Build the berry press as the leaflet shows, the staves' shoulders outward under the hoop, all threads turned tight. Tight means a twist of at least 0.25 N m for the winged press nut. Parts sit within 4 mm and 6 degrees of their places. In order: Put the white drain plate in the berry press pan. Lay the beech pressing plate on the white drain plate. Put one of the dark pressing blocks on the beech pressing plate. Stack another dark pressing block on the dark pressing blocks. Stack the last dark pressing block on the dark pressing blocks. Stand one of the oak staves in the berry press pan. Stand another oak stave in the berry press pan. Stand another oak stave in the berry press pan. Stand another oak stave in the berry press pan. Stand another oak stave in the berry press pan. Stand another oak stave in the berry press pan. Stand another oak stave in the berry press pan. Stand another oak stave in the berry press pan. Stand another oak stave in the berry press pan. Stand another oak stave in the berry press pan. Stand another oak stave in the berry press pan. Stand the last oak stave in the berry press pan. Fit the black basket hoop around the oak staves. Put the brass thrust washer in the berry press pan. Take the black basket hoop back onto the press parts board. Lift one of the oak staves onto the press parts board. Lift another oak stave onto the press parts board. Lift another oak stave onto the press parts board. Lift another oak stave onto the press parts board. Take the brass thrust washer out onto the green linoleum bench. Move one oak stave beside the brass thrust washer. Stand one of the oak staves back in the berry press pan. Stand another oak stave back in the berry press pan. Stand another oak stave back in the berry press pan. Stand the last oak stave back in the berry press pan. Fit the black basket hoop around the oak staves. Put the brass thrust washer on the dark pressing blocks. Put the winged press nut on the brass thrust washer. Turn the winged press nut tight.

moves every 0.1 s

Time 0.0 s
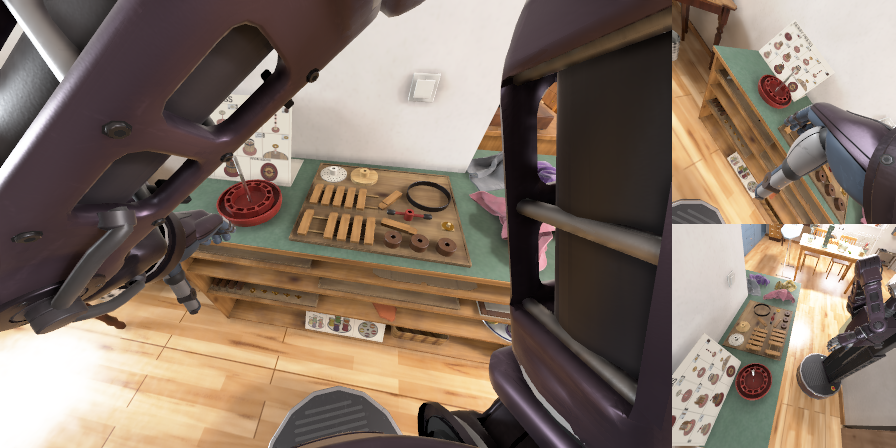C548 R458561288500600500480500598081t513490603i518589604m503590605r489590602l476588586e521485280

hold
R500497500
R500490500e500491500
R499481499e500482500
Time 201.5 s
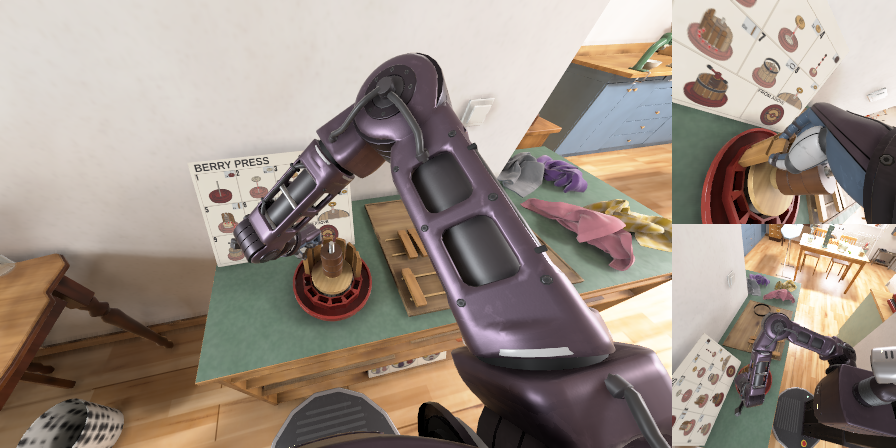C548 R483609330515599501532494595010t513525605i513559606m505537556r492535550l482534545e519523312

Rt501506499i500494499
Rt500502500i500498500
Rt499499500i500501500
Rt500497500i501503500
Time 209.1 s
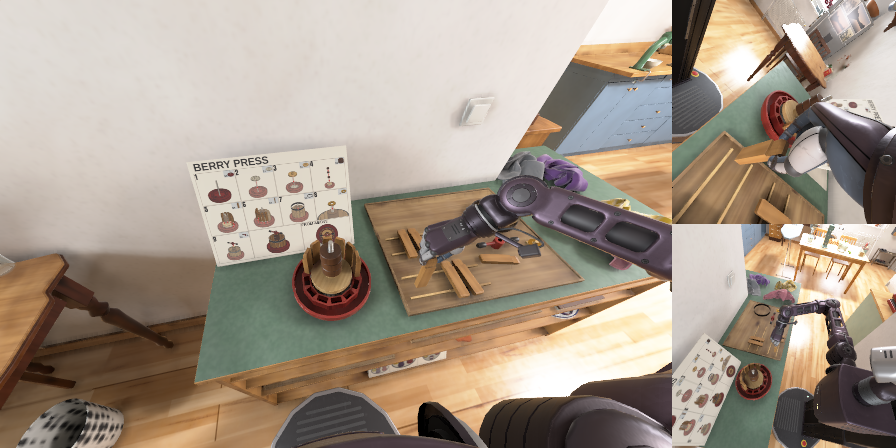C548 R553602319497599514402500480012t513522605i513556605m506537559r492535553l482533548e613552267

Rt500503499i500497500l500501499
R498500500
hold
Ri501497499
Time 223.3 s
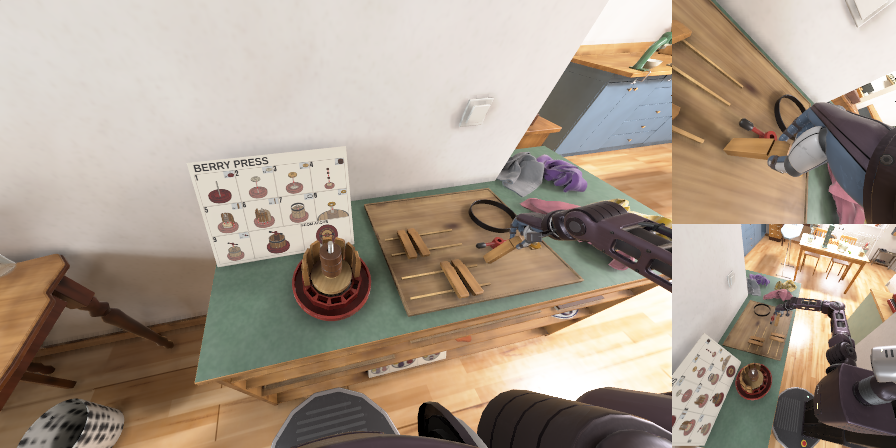C548 R621614346514599500502500600012t513522605i512557606m506537559r492534553l482533547e616555257

R486468500
R490475500
R494483500
R496491500
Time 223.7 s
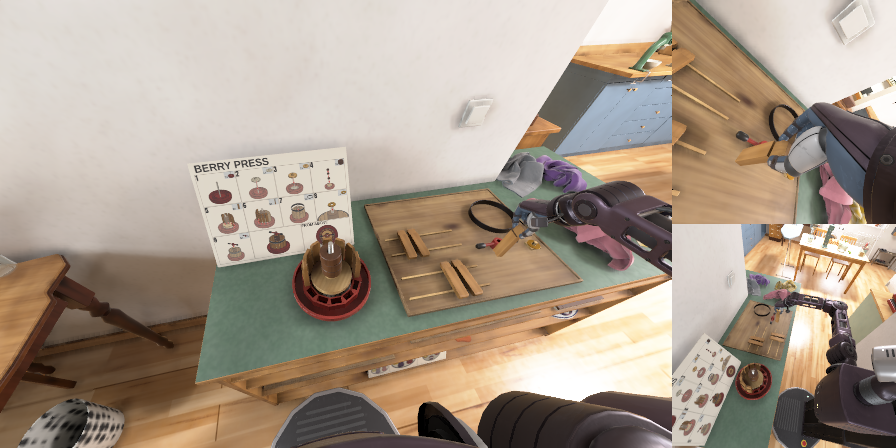C548 R617605346514599500502500600012t513522605i512556606m506537559r492534553l482533547e616554256

hold
hold
hold
hold
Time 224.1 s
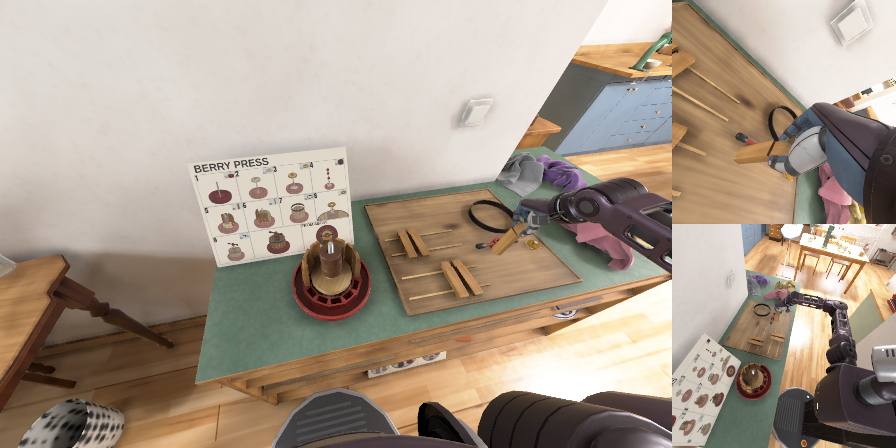C548 R617604346514599500501500600011t513522605i513556606m506537559r492534553l482533547e616554256

hold
R500500500
hold
hold
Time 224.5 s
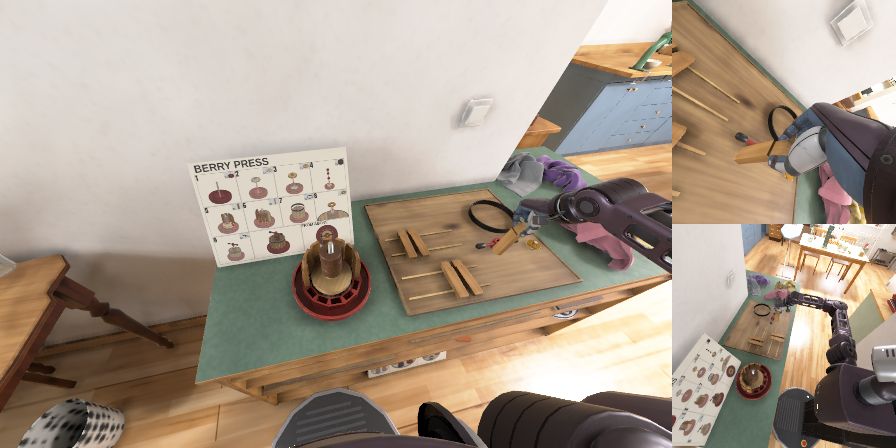C548 R617604346513599500502500600011t513522605i513556606m506537559r492534553l482533547e616554256

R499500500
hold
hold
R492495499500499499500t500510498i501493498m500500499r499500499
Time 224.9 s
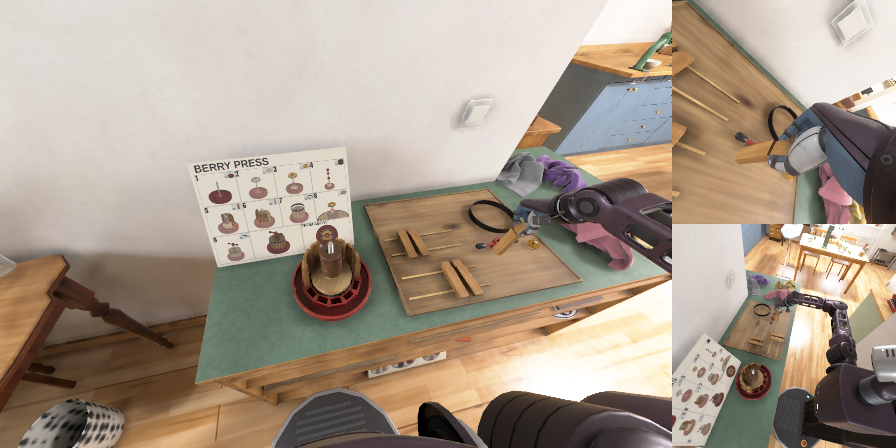C548 R617604346513599500501500600011t513523604i513555606m506537559r492534553l482533547e616554256

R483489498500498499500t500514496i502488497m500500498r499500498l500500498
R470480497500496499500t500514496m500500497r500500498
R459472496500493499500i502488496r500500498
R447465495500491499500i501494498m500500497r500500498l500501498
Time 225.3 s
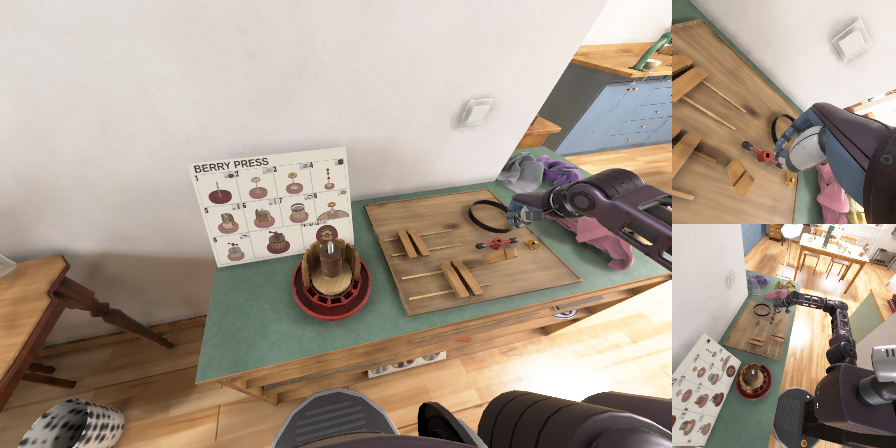C548 R610599345515599500498500600000t513534601i514545603m506537557r492534551l482533546e616554256

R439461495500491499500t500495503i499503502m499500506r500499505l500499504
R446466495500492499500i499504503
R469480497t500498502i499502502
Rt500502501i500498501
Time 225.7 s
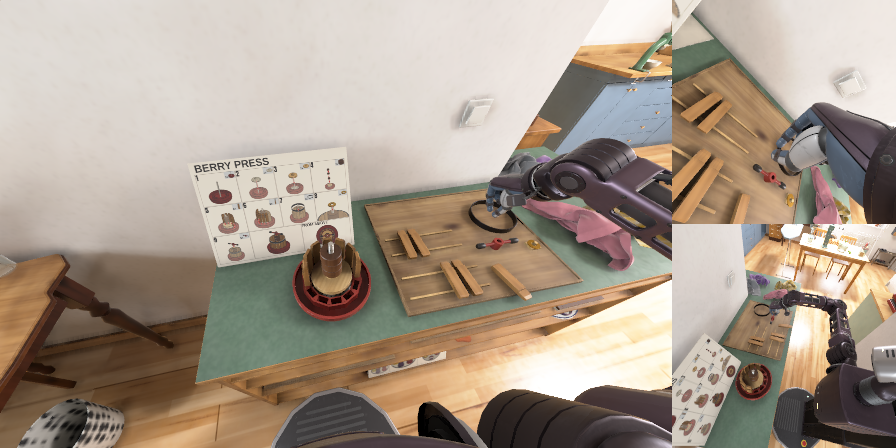C548 R590586343516599503487499599000t513531604i514548605m505536561r492533555l482532549e616552259

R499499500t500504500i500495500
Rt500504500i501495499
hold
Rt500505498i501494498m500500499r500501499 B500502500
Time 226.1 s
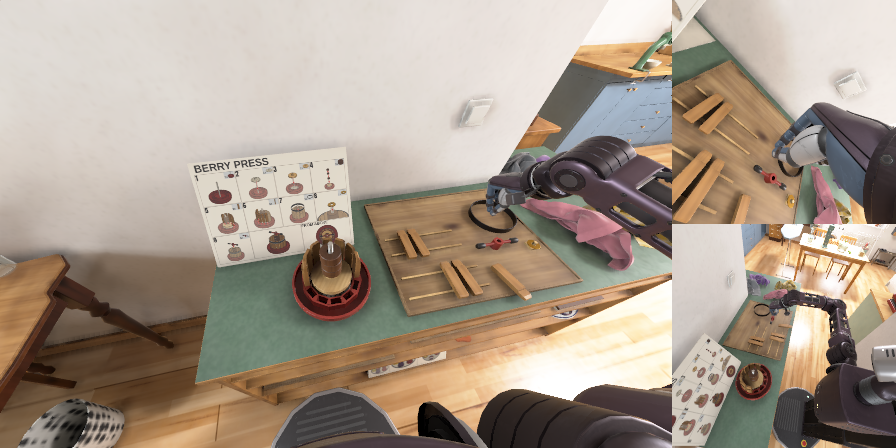C548 R589586343516599502486500599000t513534604i514544605m505537562r492533556l482532550e615552259

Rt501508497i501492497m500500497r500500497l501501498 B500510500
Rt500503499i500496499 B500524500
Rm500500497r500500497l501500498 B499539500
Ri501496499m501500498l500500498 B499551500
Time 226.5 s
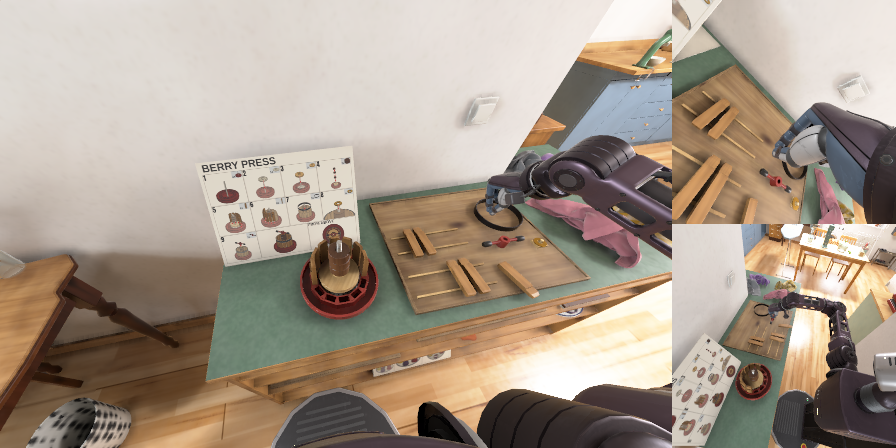C548 R588586343515599502486500599000t512534604i514544605m505537559r492534553l483533548e613552259

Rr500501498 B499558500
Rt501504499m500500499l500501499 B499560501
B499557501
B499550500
